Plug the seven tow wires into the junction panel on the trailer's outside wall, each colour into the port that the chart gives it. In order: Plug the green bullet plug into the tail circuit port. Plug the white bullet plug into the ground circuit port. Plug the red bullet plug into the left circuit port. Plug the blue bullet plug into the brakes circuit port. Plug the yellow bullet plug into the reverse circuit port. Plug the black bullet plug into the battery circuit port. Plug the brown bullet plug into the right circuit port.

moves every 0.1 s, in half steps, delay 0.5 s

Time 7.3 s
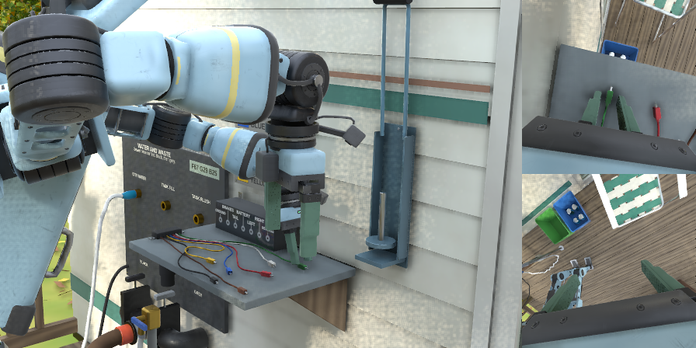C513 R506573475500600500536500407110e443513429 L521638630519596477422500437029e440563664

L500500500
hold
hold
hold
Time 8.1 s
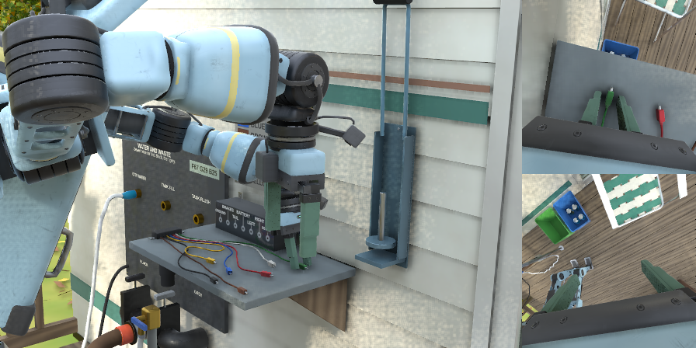C513 R506573475500600500536500407110e443513429 L521641631519596477422500437029e440565663

hold
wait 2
L498496499
L491476491500498500500
L481452485502494501500
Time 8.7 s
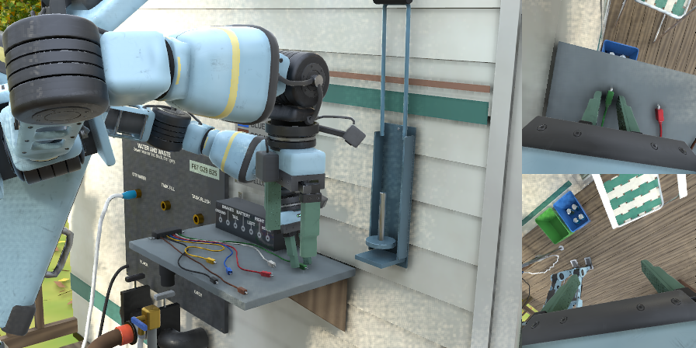C513 R506573475500600500536500407110e443513429 L521640630519595476422500437013e439564664

L465426480502478501500
L452412480500462500500e471434553
L436412495500452500500e460430559
L423424515499446502500e448440562
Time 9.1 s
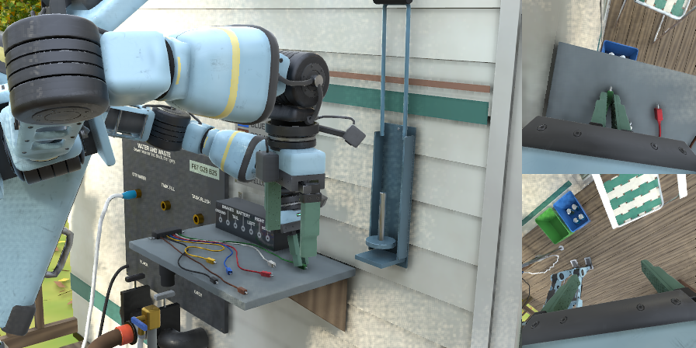C513 R506573475500600500536500407110e443513429 L521639630519595476422500437010e439564664

L412448539499444502500e435456565
L406470556499444502500e424470566
L406486567499444502500e416482563
L407492574499444502500e413490557
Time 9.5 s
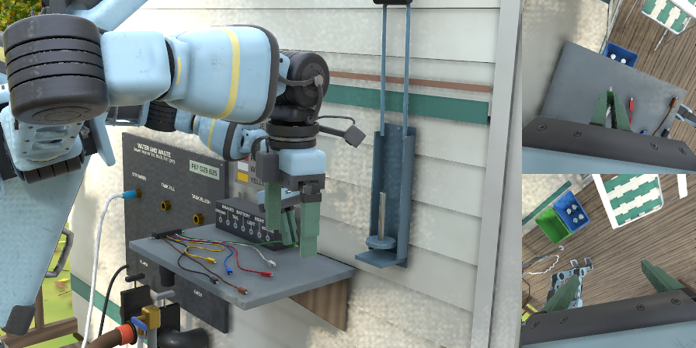C513 R506573475500600501536500407110e443513429 L511620626525595482440501420010e433550676

L408496577499446502500e409496551
L408500577502446501500e410500543
L413508579502444501500e408504537
L424520584500444500500e415510527
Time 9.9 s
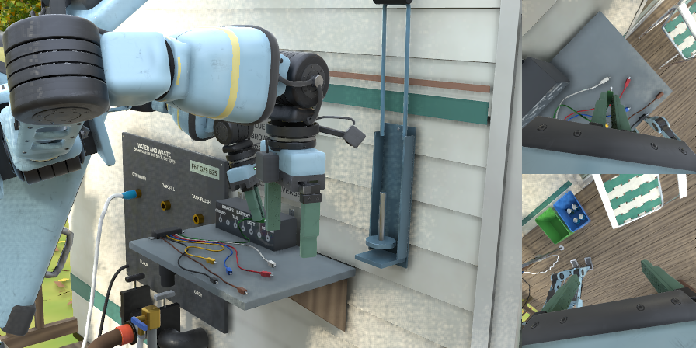C513 R506573475500600501536500407110e443513429 L493612635529595491472500404010e421544686

L449542589499444502500
L475562590499446502500
L502576587502452501500
L519578579502460501500
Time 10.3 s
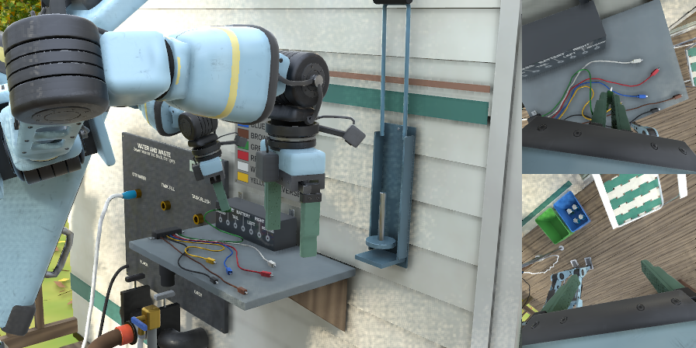C513 R506573475500600501536500407110e443513429 L471612653529595505518499402010e397543699

L529562562500476500500
L533538544
L528518526
L517508512e515498496
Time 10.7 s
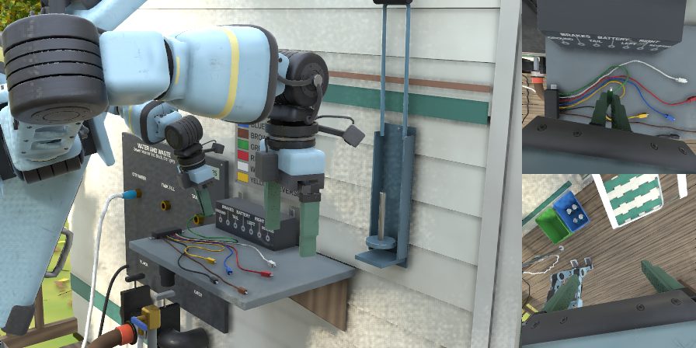C513 R506573475500600500536500407110e443513429 L464624672524596515555499416010e387548701

L509502504
L504500502
L500502500
hold
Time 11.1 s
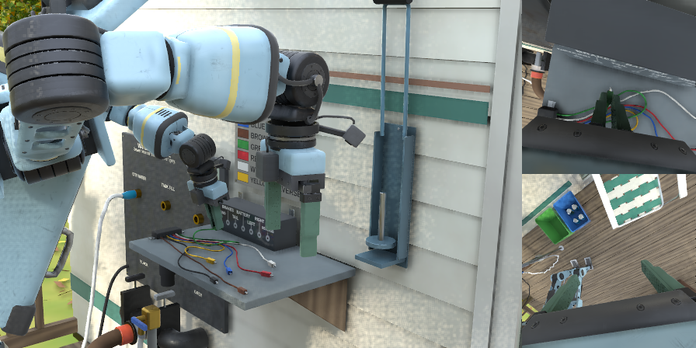C513 R506573475500600500536500407110e443513429 L470634683522596518564499423010e391552700

hold
hold
L507498503503500499500
L513498506503502499500
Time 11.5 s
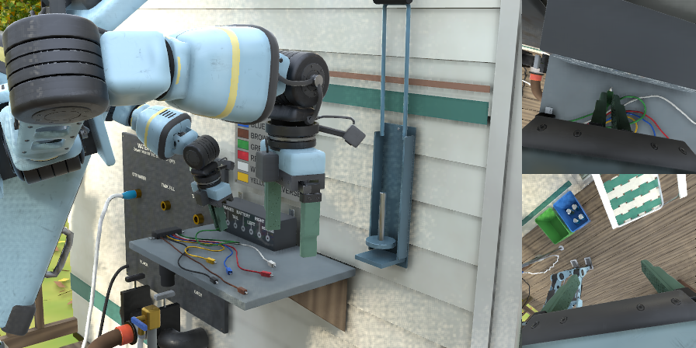C513 R506573475500600500536500407110e443513429 L471634683523596518563499423010e392551700

L514498508
L513498510
L513500510
L511500509
L511500509
L512500508
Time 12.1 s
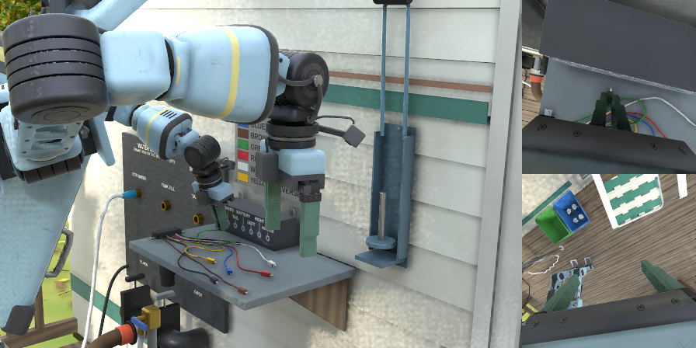C513 R506573475500600500536500407110e443513429 L473634684523595519563500422010e394552700

L511500509
L513500510
L513500510
hold
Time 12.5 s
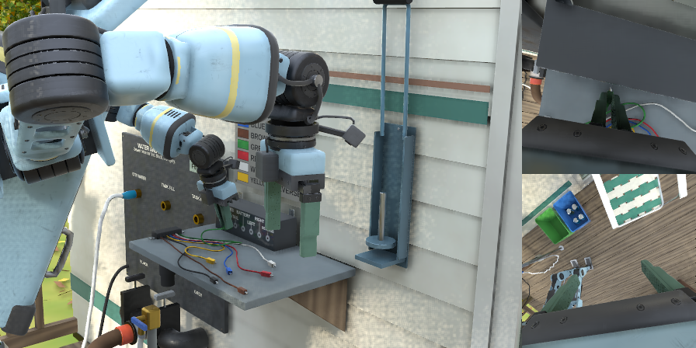C513 R506573475500600500536500407110e443513429 L475634686523595519563500422010e395552699

hold
hold
L513500510
L518500515
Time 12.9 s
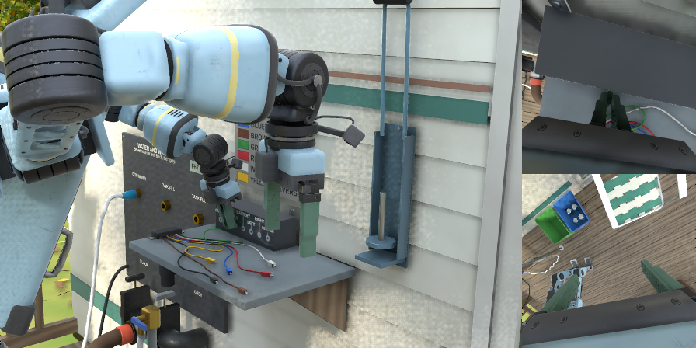C513 R505573475501600501536500407110e443513429 L477634687522596518563500422010e396552699

hold
hold
L515500511
L517500512
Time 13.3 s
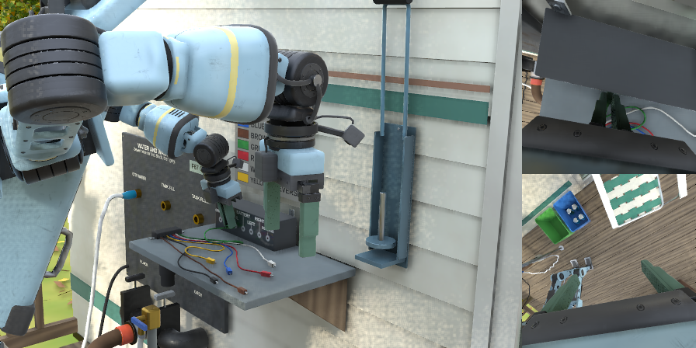C513 R505573475501600501536500407110e443513429 L477634688522596518563500422010e397552699

hold
hold
L508500506
L500500500
L499500497
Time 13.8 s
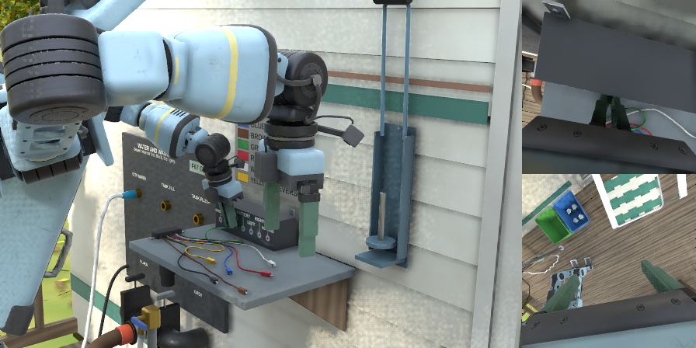C513 R505573475501600501536500407110e443513429 L478634688522596518563500422010e397552699

L499500497
hold
hold
L499500497500500500512
hold
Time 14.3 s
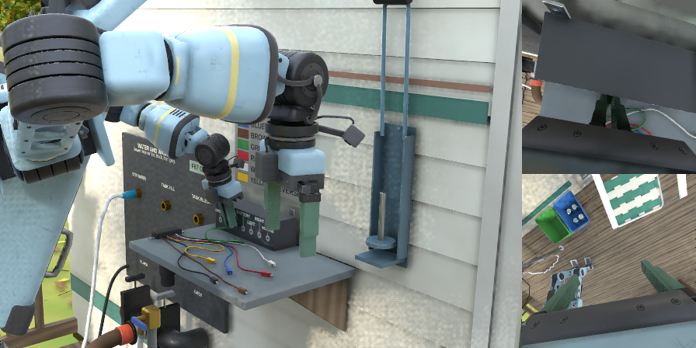C513 R506573475500600500536500407110e443513429 L478634688523596518563500422010e397552699

hold
hold
L497496501
L492474494
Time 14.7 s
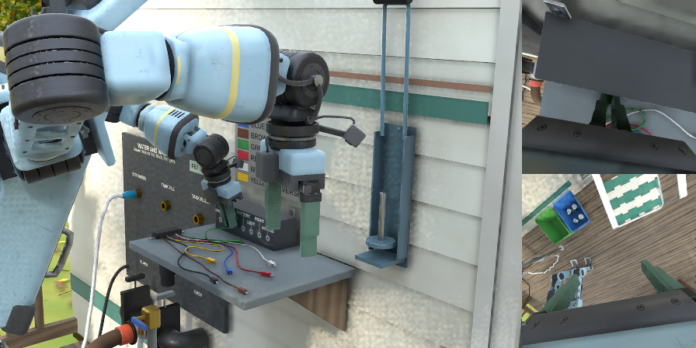C513 R506573475500600500536500407110e443513429 L478634688523595519563500422016e396552699

L487450485500504500507e483474508
L492440470500522500500e481472507
L501446454500544500500e489476504
L517466444500556500500e505484498
L529486436499560502500e526494492
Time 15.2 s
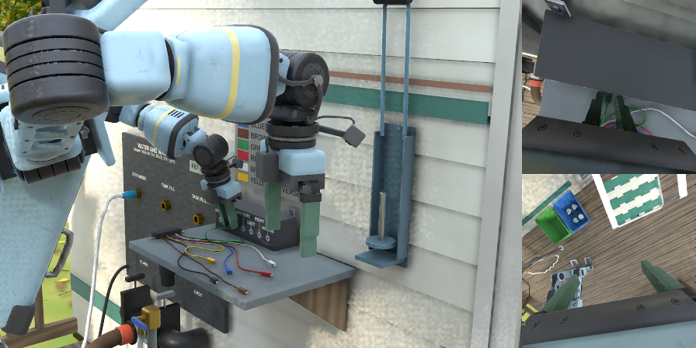C513 R506573475500600500536500407110e443513429 L477633688523595519563500422022e395551699

L536496435499562502500e536498488
L538504436499560502500e542502486
L538504436500560500500e545502483
L537504438500560500500
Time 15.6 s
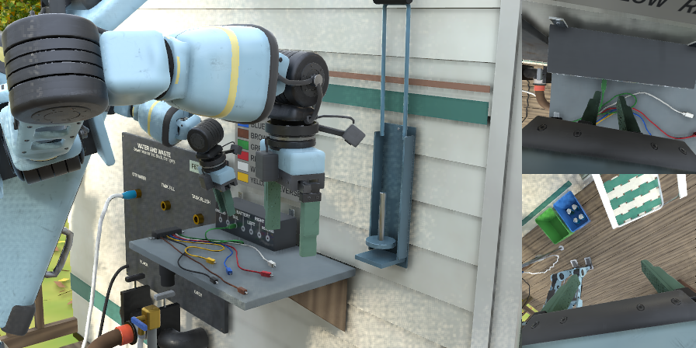C513 R506573475500600500536500407110e443513429 L477621680527595514544500410029e393546700

L536502440500562500500
L537502438500562500500
L535504437500560500500
L535504437499560502500
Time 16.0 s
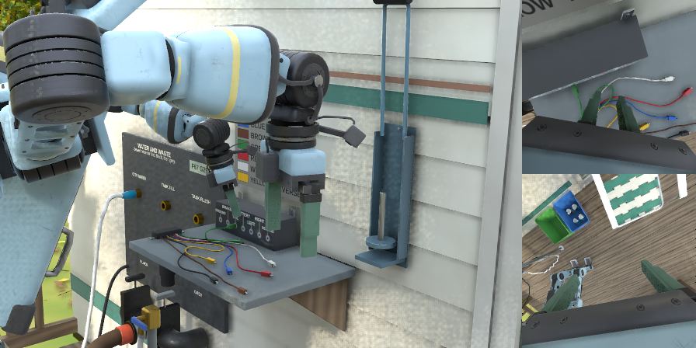C513 R506573475500600500536500407110e443513429 L484620666530596500500500400029e402546697

L534506439499562502500e556506464
L534506439500560500500
L533512442500548500500
L531522446500534500500
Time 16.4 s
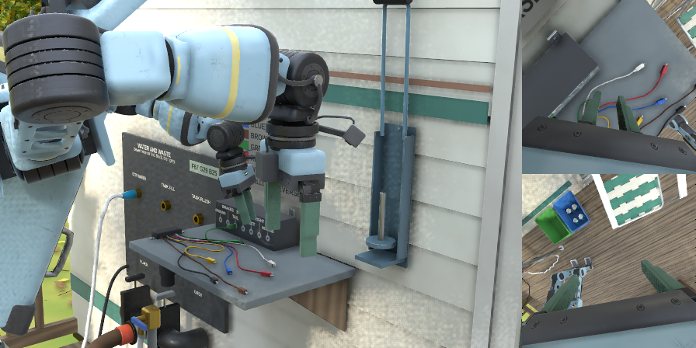C513 R506573475500600500536500407110e443513429 L492621653527596487456501410029e412548692

L519524467500518500500
L508518486
L503510499
hold
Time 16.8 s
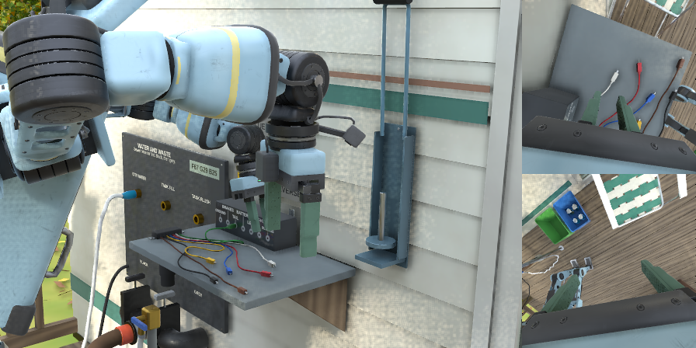C513 R506573475500600500536500407110e443513430 L500623639518596477422500438029e424550684

hold
L500500500
hold
hold
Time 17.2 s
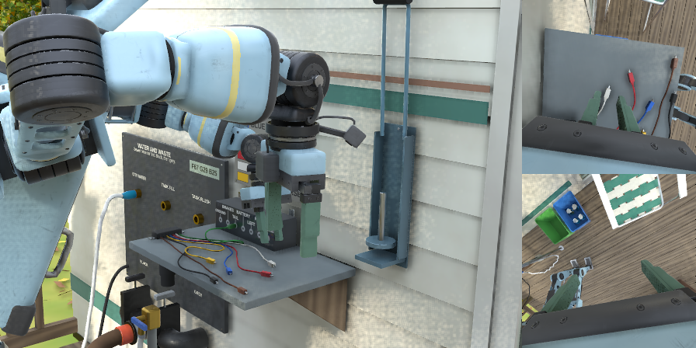C513 R506573475500600500536500407110e443513430 L504627633515596475415500447029e428553680

L499510502500502500500
L499522502500506500500
L497534501498510499500
L497540501498512499500
L499540502500508500500e503516493
L499536502500504500500
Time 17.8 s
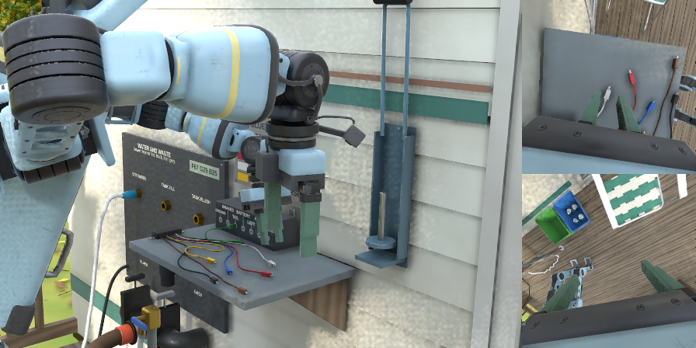C513 R506573475500600500536500407110e443513429 L504627633515596475415500447029e428554680

L499524502
L499514502
L500506500
L500504500
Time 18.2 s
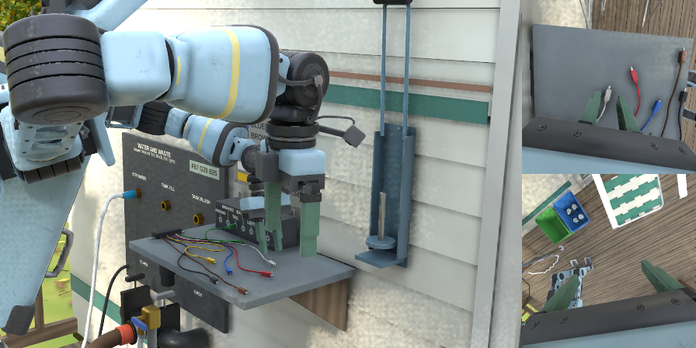C513 R506573475500600500536500407110e443513429 L503634634514595474412500452029e428558679

hold
hold
hold
L500500500500500500471
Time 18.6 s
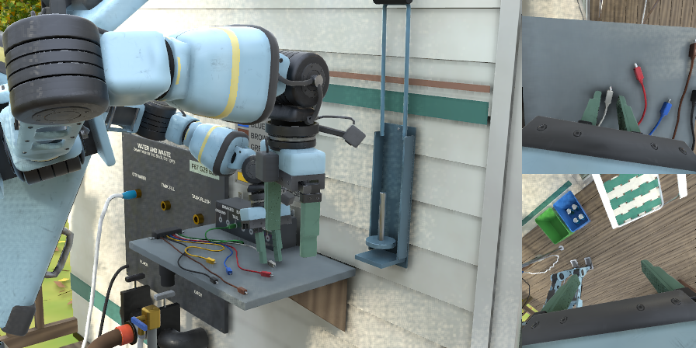C513 R506573475500600500536500407110e443513430 L503639634514595473411500454029e429560678

hold
hold
hold
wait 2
L496486498
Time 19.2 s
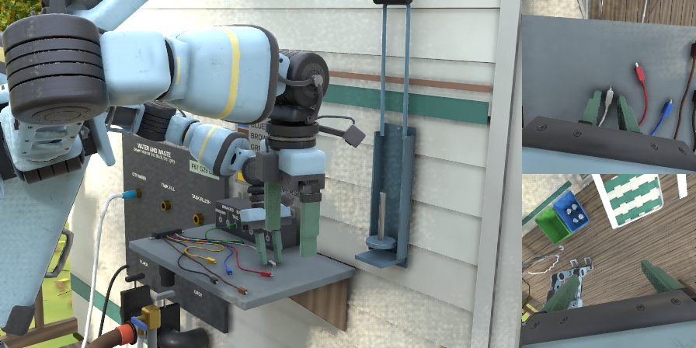C513 R506573475500600500536500407110e443513429 L503640634514595474411500454028e429561678

L490462493
L483434490501488498500
L476414491500468500500e478442529
L464408501500456500500
L450416519500450500500
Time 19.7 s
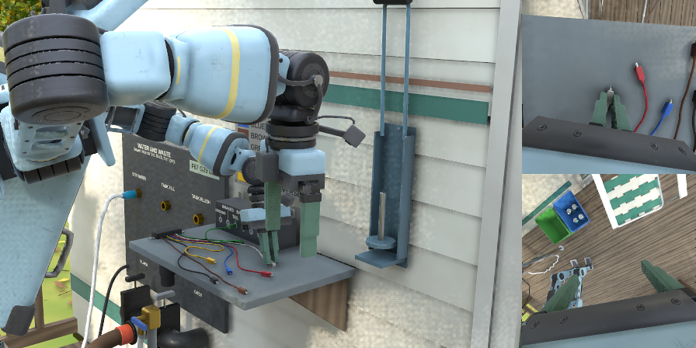C513 R506573475500600500536500407110e443513429 L503640634514595473411500454010e429561678

L437436537500446500500
L429456554500444500500
L424476564499446502500e415478547
L424488571499446502500e410486543
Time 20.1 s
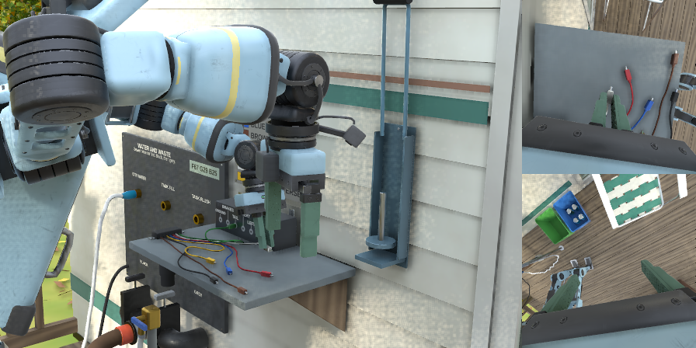C513 R506573475500600500536500407110e443513429 L499624632518595476419501441010e423549685

L425494573500446500500e406496537
L424496575500446500500e405502529
L426498576500446500500e406504523
L428502577500446500500e409508516
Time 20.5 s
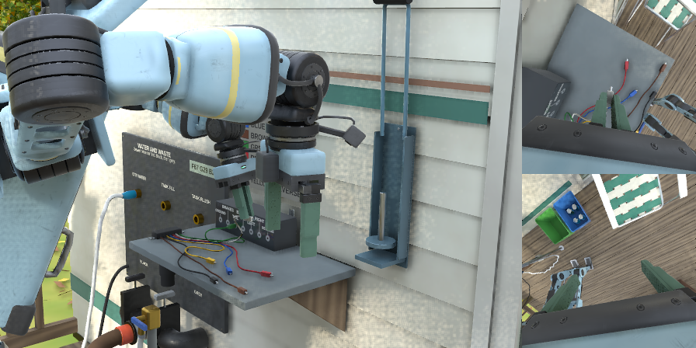C513 R506573475500600501536500407110e443513429 L485612641526595485449501414010e407542695

L435510580500446500500
L445524587500446500500
L465542585500446500500
L490556584500446500500
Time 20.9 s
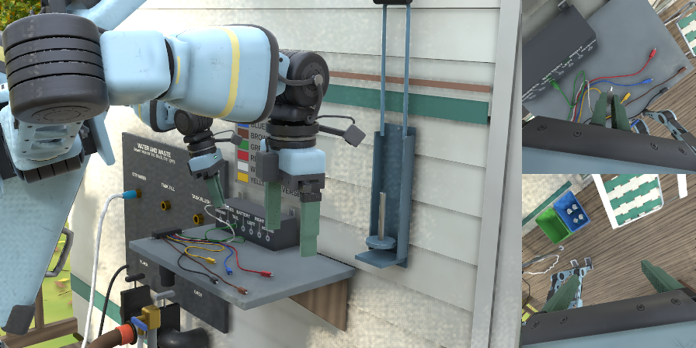C513 R506573475500600501536500407110e443513429 L468610657530595496487500401010e386542702

L512568580502448501500
L524574577502454501500
L531566567500468500500e545510498
L535544549500486500500
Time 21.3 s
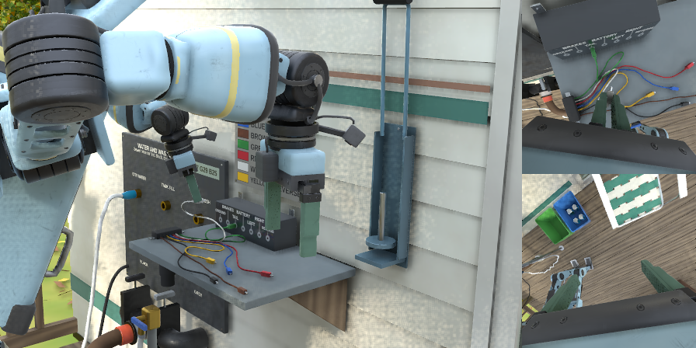C513 R506573475500600501536500407110e443513429 L456612673530595507522500402010e372544703

L532522532
L521512516
L512506508
L505502504
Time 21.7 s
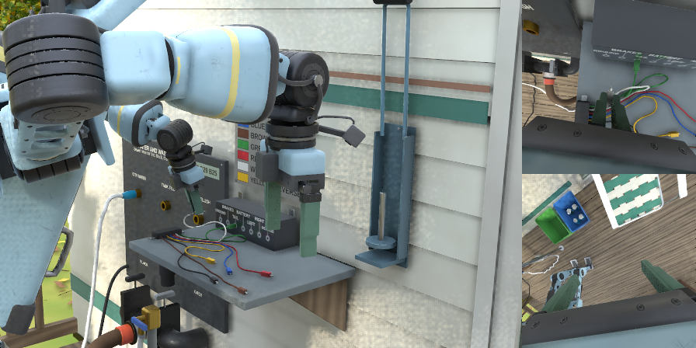C513 R506573475500600500536500407110e443513429 L458629692524595518559500420010e376549703

hold
L502500501
hold
hold
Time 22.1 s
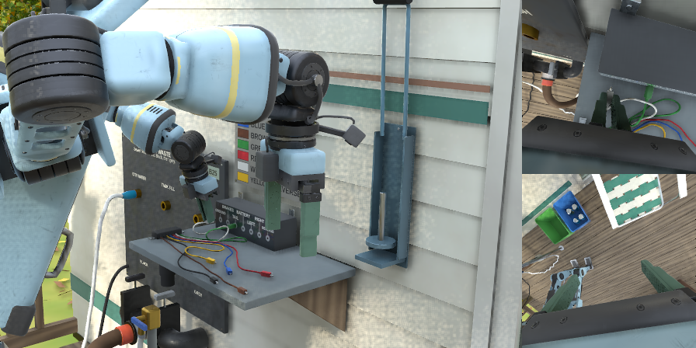C513 R506573475500600500536500407110e443513430 L463634698523595519562500422010e381549702

hold
L505500502
L512500508
L514500508498500499500
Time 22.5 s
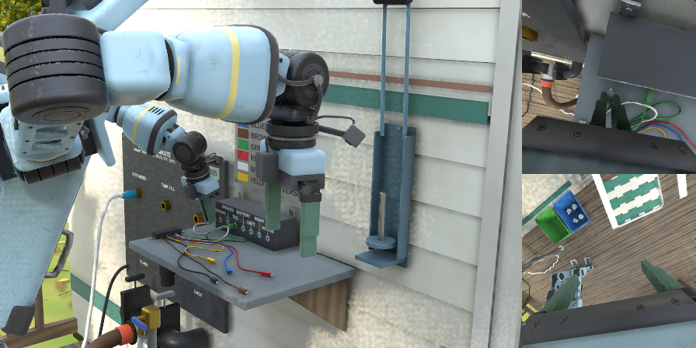C513 R506573475500600500536500407110e443513430 L464634699523595519562500421010e381550702

L514500508
L513500510
L516498514
L521498516
L525500518
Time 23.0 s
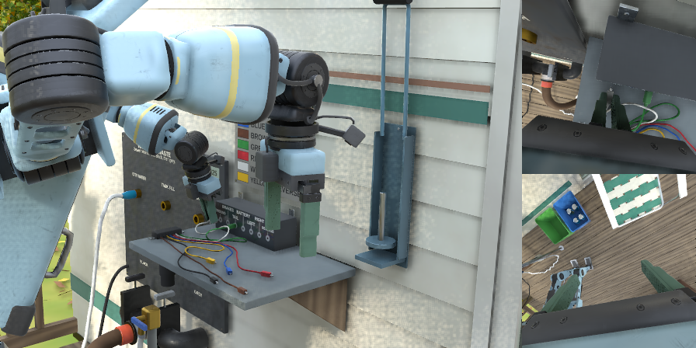C513 R506573475500600500536500407110e443513430 L465634700524595519562500421010e383550702

L523500517
hold
hold
hold
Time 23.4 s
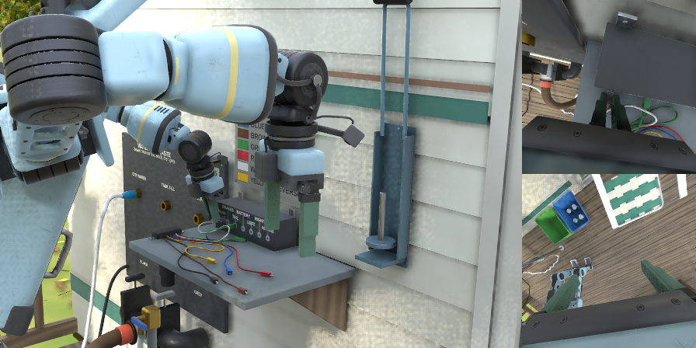C513 R505573475501600501536500407110e443513429 L466634701522596517562500421010e384550702

L514500508
L508500506
L502500501
L499500497
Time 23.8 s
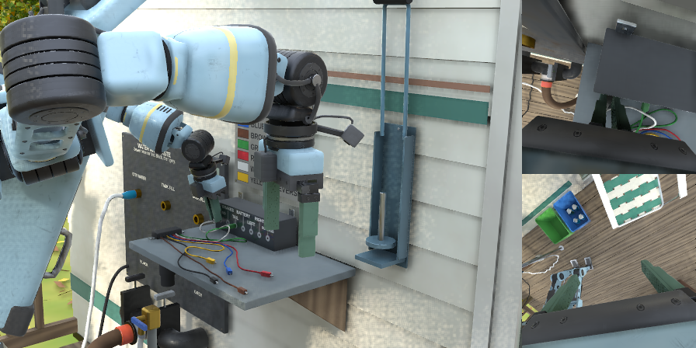C513 R505573475501600501536500407110e443513429 L467634701521596517562500422010e385550702

L499500497
hold
hold
L499500497500500500512
hold
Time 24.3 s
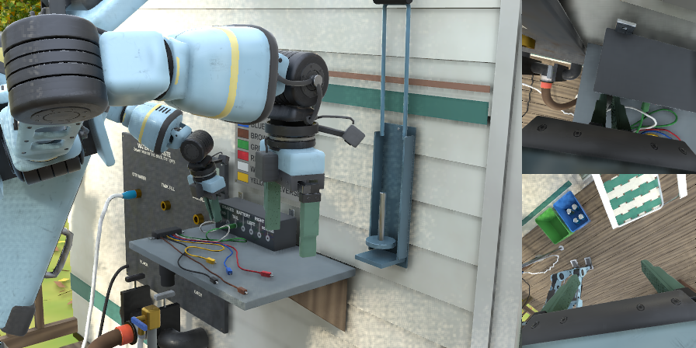C513 R506573475500600500536500407110e443513430 L467634701523596518562500422010e384550702

hold
hold
L495488498
L490466493
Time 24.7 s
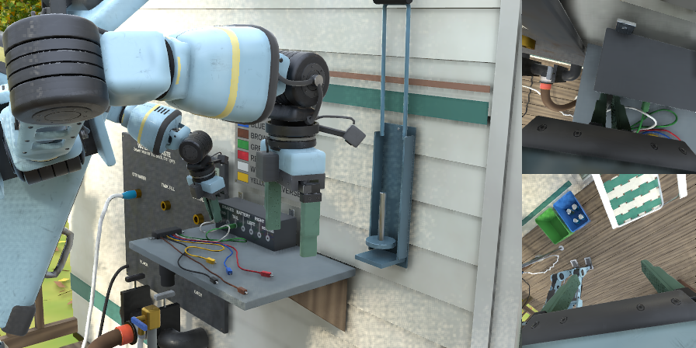C513 R506573475500600500536500407110e443513430 L467634701524595519562500422010e384550702

L489446475500506500507
L494436451500518500500e479476503
L507446426500530500500e500480500
L529472408500540500500e533488495
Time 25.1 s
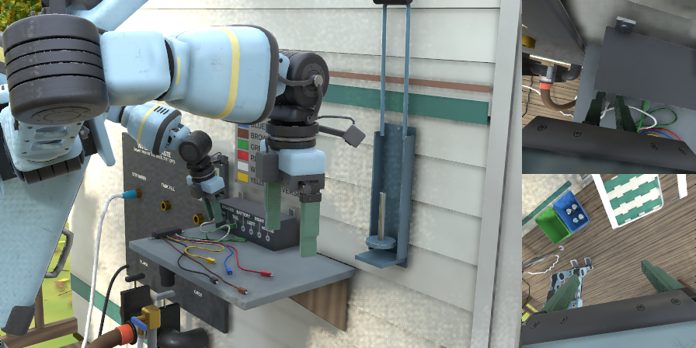C513 R506573475500600500536500407110e443513429 L467633701524595518562500422022e383550702

L543496396499544502500e561492491
L548504394499546502500
L548502394500546500500
L548502394500544500500
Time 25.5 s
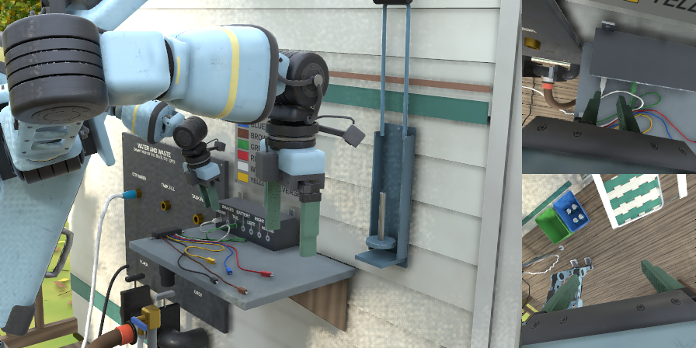C513 R506573475501600500536500407110e443513429 L466621691526595516552500415029e380546702

L548504394500544500500
L548504394500546500500e577498467
L545504395500546500500e577496461
L547502396500544500500e577500456
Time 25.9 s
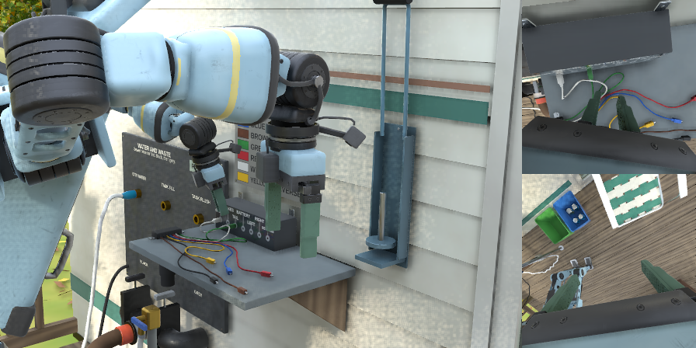C513 R506573475500600500536500407110e443513430 L476620669530595506520500402029e394545700

L545504395500544500500e574508453
L546504394500544500500e577508443
L540510406500536500500e564510446
L533520427500522500500e550516453
